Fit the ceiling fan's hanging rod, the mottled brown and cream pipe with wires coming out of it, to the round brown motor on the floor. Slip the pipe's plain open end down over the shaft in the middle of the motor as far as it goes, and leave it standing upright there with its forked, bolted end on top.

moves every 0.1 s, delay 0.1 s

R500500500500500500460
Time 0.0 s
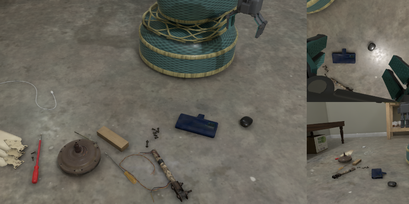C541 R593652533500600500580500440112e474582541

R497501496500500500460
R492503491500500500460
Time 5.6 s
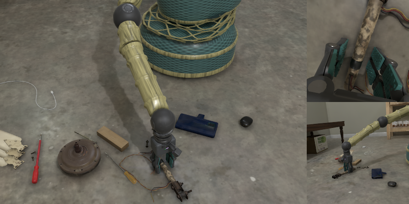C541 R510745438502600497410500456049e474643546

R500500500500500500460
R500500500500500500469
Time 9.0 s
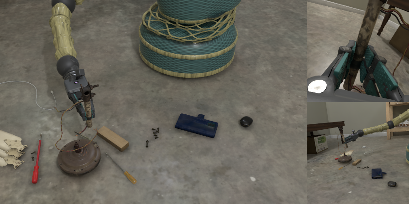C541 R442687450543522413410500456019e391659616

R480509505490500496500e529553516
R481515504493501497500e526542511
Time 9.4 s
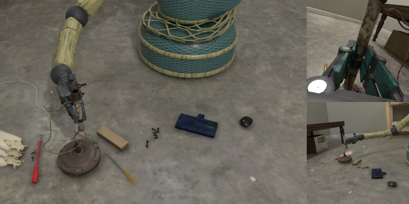C541 R433693452544510411410500456019e402681623

R494513501
R498506501
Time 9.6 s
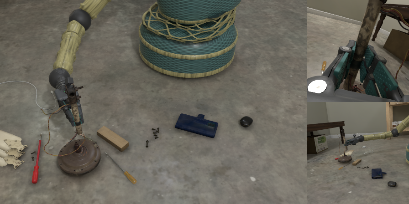C541 R431697452544509411410500455019e406685623

hold
hold
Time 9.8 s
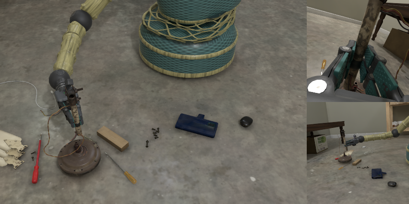C541 R431698452544509411410500456019e407686624

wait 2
R500498499
hold
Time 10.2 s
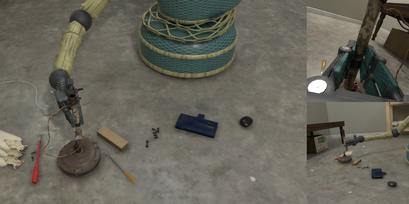C541 R431698452544509411410500456019e406686624

hold
hold
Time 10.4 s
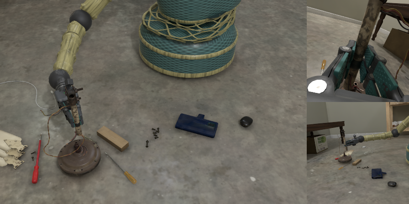C541 R431698452544509411410500456019e406686623

hold
hold
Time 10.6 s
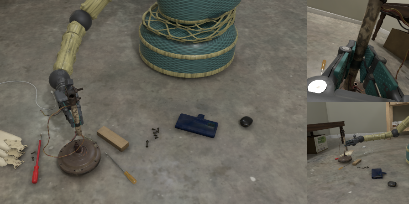C541 R431698452544509411410500456019e406686623

R499499494
R498500488
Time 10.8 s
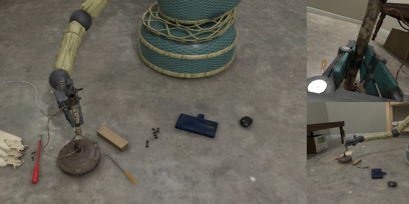C541 R431698452544509411410500456019e406686623

R497501485499500501500
R496504485
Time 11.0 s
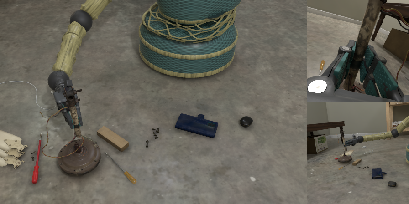C541 R430698449544509411410500456019e408686621

R497506489
R498507493
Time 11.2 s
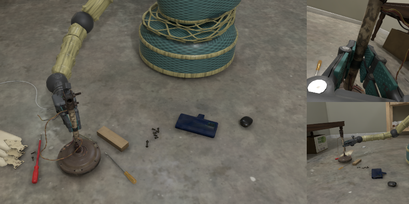C541 R429699446544509411410499455019e410686617

R499508497
R500508499
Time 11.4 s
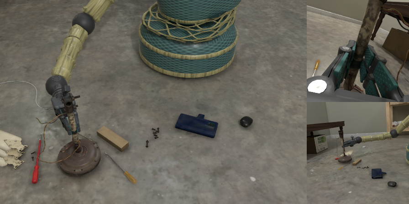C541 R429700445544509411410499456019e412687615

R500507500
R500506499
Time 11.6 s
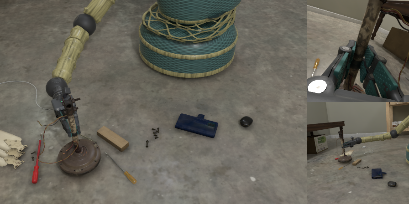C541 R429702444544509411410499456019e413688615

R500504500
R499502501
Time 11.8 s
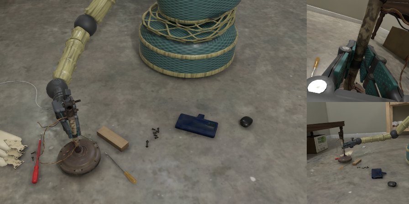C541 R429704444544509411410499456019e414689615

R499500502
R499500502500500499500
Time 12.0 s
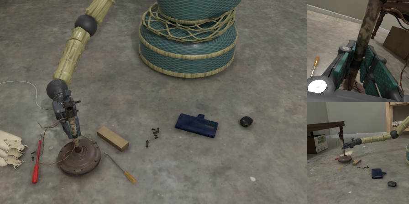C541 R429705444544509411410499456019e414689615

R499500504499500499500
R498501505498500499500
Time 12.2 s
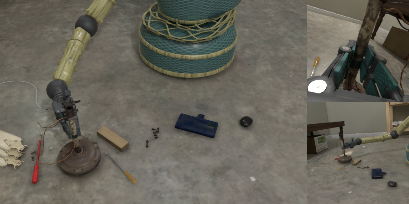C541 R429705445544508411410499456019e415690615

R498501504497500498500
R498502504497500498500
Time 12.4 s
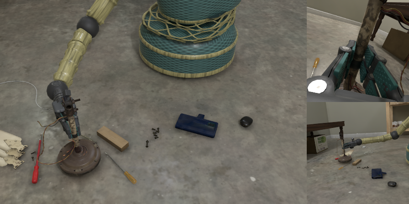C541 R428705445544505410410499456019e417692616

R498502503496500497500e509508501
R498503502496500497500
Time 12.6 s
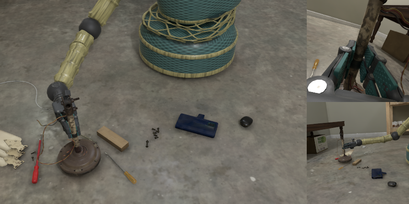C541 R428705446544501410410499456019e420694616

R499501501497500499500
hold
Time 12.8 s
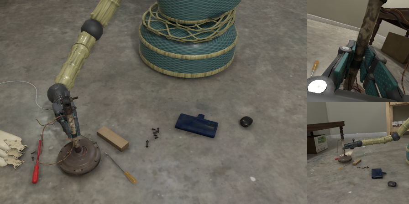C541 R428706446544497410410500456019e422696616

hold
R501501500499500501500
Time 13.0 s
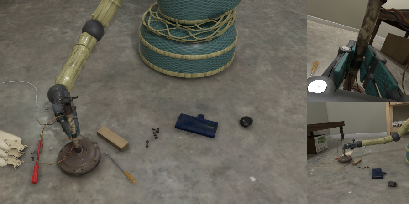C541 R428706447544496410410500456019e422697616

R501504500499500502500
R501505500499500502500
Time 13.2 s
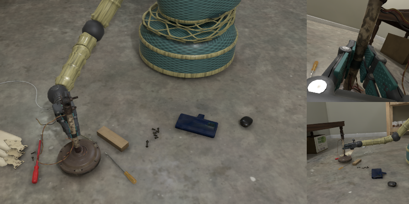C541 R428706447544496410410499456019e423697616

R500504500499500502500
R500505500
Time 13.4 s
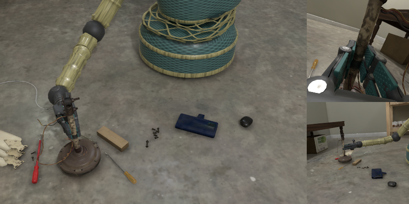C541 R428708447544497410410497456019e423697616

R499507500
R499509500500501500500
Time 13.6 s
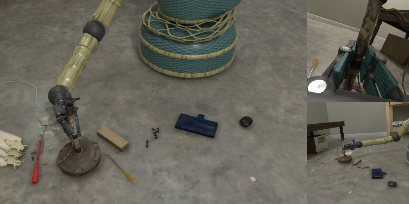C541 R428708447545497411411497455019e424697616

R499511499501501499500
R500512499
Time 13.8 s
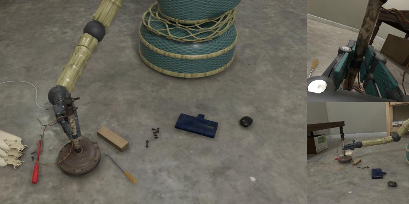C541 R428708447545496411410497456019e424698616

R500513500501500500500
hold
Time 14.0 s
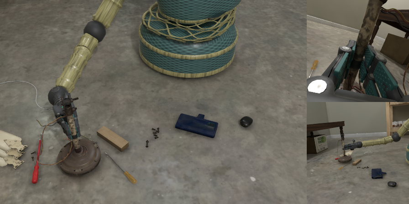C541 R428708447544495411410499456019e425698615

R501513500
hold
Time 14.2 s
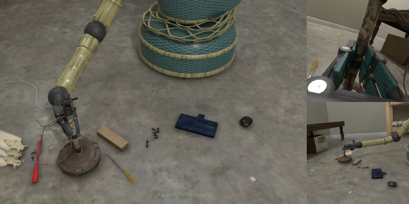C541 R427708447545495411411500455019e425698615

hold
hold
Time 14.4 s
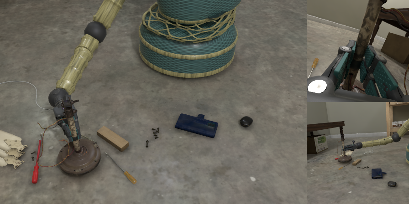C541 R428710446544496411410499456019e425698615

hold
hold
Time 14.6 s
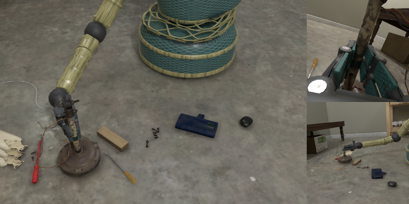C541 R428710446544496411410499456019e425698615

hold
R500504500501500500540
R500504500501500500540
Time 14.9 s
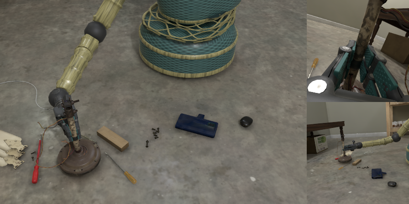C541 R428710446544496411410499456019e425698615

R500503500501500500540
R500500500500500500527
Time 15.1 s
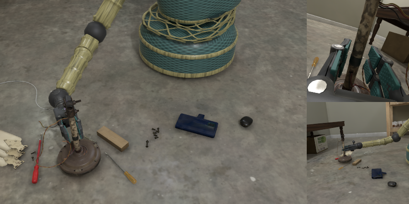C541 R428711446544497410410499456051e425698615

hold
hold
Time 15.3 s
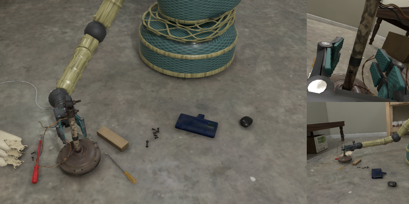C541 R428711447544496410410499456065e425698615

R499499502
R496499509
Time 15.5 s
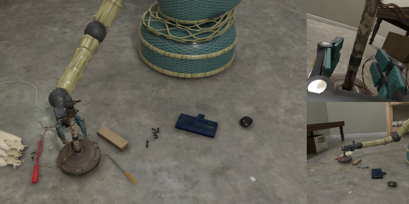C541 R428711447544496410410499456065e425698615

R492499517
R488497525e485501526
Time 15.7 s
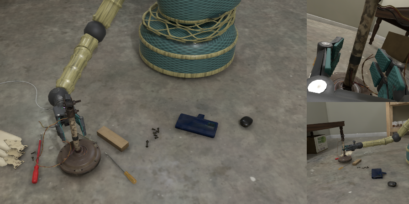C541 R426711449544497410410499456065e424698617

R485493530
R483487534
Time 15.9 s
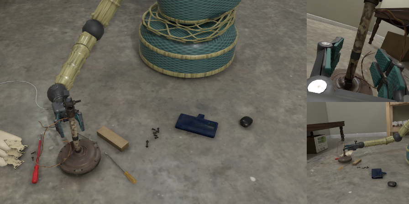C541 R423710455544497410410499456065e421699622

R482482535
R485479530
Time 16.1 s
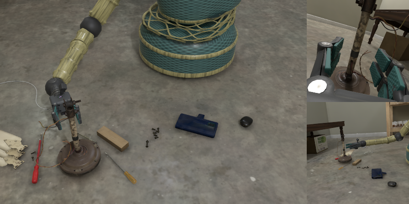C541 R420707463544497410410499456065e417699630

R489478522
R493482515
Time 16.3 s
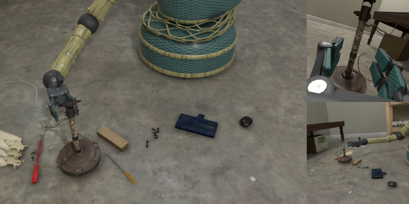C541 R417702469544497410410499456065e412698637

R495487509
R498493504
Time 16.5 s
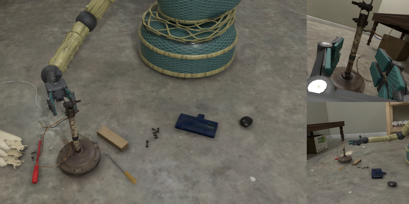C541 R415699472544497410410499456065e409696641

hold
hold
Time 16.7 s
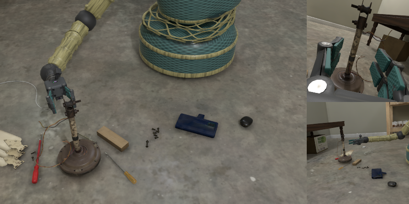C541 R415697472544497410410499456065e408695642

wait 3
R500501500
hold
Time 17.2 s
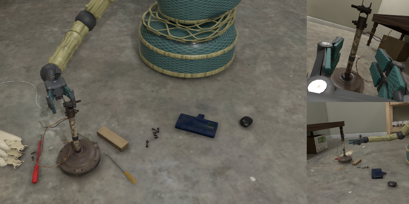C541 R415698472544496410410499456065e409696642

hold
hold
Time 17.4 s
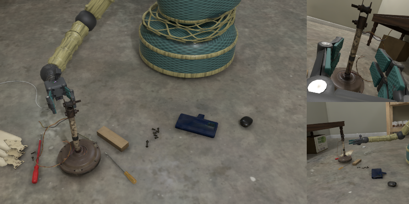C541 R415698472544496410410499456065e409696642

hold
hold
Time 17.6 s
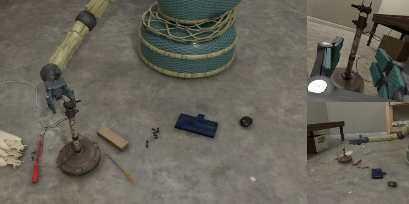C541 R415698472544496410410499456065e409696642

hold
hold
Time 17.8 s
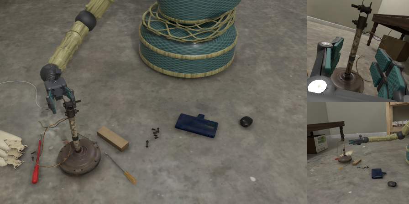C541 R415698472544496410410499456065e409696642

hold
hold
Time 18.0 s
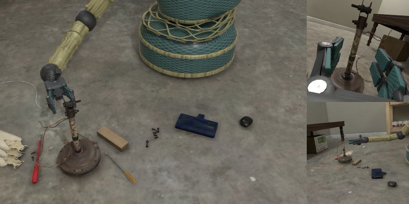C541 R415698472544496410410499456065e409696642

done
